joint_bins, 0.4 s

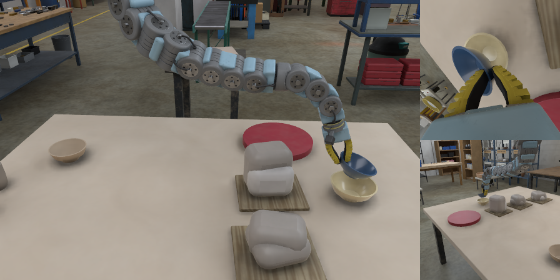R joints 37 19 -19 7 -21 -23 94, 836 -114 146, 35 -6 -94, -93 14 -35, 9. Torso joints 424. Base. Camera 451 -1098 766, -6 87 -49, 100 7 -1

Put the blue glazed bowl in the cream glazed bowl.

113 136 141 112 144 144 141 9 128 128 128 128
